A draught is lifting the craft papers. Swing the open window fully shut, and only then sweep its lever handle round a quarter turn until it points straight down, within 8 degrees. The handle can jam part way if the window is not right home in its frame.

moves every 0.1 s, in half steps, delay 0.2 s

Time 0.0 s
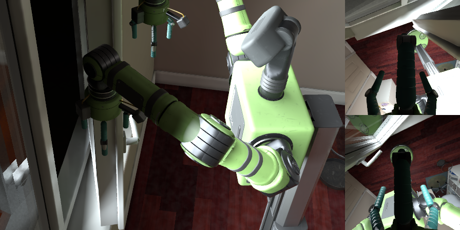C544 R497730559500600500493500600102e543690609 L471734471500600500493500600102e527692432

hold
L510502502501502502500
L526506503501504506493
L546510506501506511500
L563514509502510517489
L572518513502512521500
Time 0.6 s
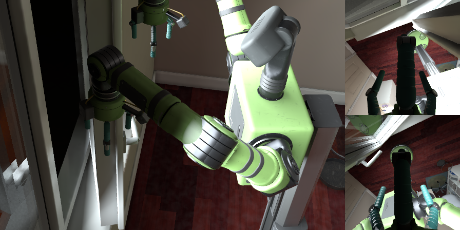C544 R497730559500600500493500600102e543690609 L473735472498600500494500600095e528692430

L575522516501514524493e564488448
L573528522502516526500
L571534530503520528492e546504453
L561540537503522532500e530512461
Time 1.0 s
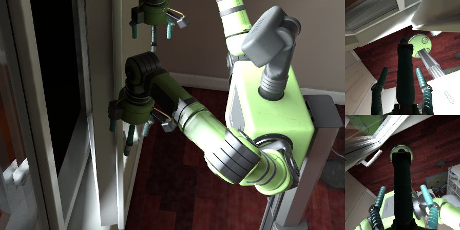C544 R497730559500600500493500600102e543690609 L486739474483599502502499600082e538690420

L550542542504522534491
L537546551504520534500e506502495
L525548559504520534494e487498511
L511550571502522535500
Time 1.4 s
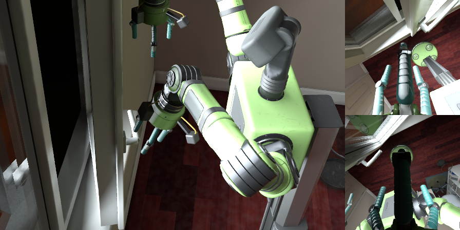C544 R497730559500600500493500600102e543691609 L496745480466594506514499599065e545690413

L501550578503522532500
L491550580502520530500
L487546580503518528500
L482542580504516525500
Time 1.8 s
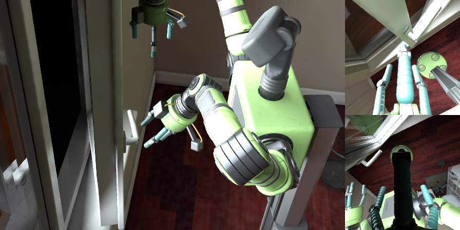C544 R497730559500600500493500600102e543690609 L499754492447584513527502596059e542688419

L480540581503514523500e455492598
L476542586503514523500e452500609
L472544597502516526500e448512620
L474538591503514523500e452522609
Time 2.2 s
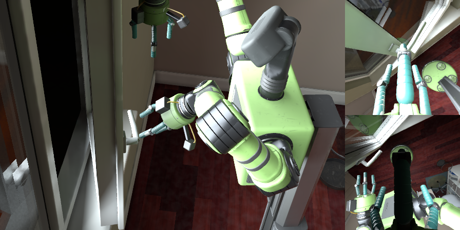C544 R497730559500600500493500600102e543690609 L496763509434572521538507592059e534685435

L478530576502510517500
L483516546502506513500
L490508521
hold
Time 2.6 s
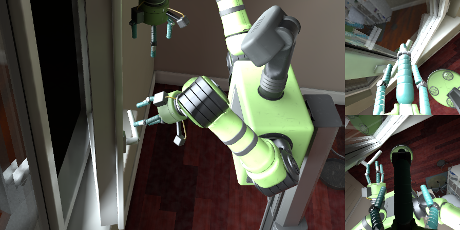C544 R497730559500600500493500600102e543690609 L492770525428563528544511589059e525688455

hold
hold
hold
hold
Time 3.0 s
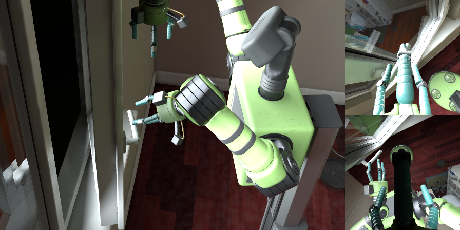C544 R497730559500600500493500600102e543690609 L491771526427562529545512589059e524689458

hold
hold
hold
L485510505
